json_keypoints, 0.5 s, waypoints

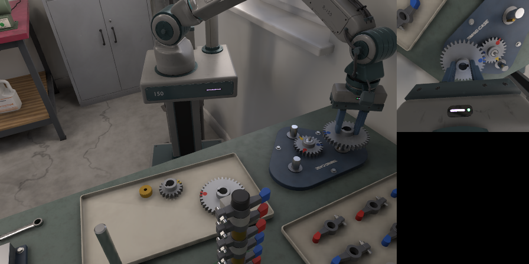R 513 452 86, 1 1 -100, -26 -97 -1, 34. Camera 1106 62 584, -78 0 -62, 5 100 -6
{"arm": {"points": [512.5, 450.9, 206.0, 520.2, 477.5, 86.2, 506.3, 425.7, 85.8]}}

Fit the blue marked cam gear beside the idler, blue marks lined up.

{"arm": {"points": [512.3, 450.7, 194.0, 518.7, 472.7, 74.2, 507.7, 430.7, 73.8]}}
